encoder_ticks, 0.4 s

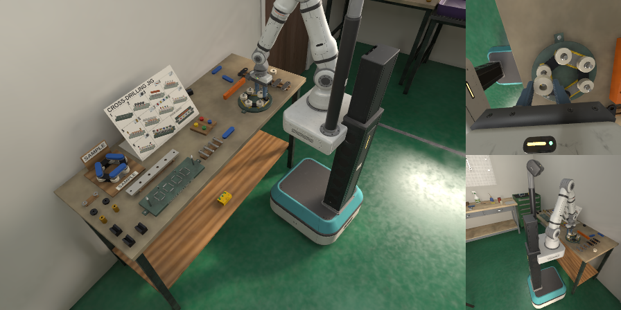R joints -23 15 141 2 23 -70, 356 131 97, 0 1 -100, 100 3 0, 38. Torso joints 540. Base. Camera -546 1135 1136, 51 -43 -75, -71 -70 -8
1783,2224,3656,2070,2311,1252,38,540,0,0,2048

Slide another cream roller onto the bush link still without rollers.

1888,2222,3674,2058,2296,1158,30,540,0,0,2048
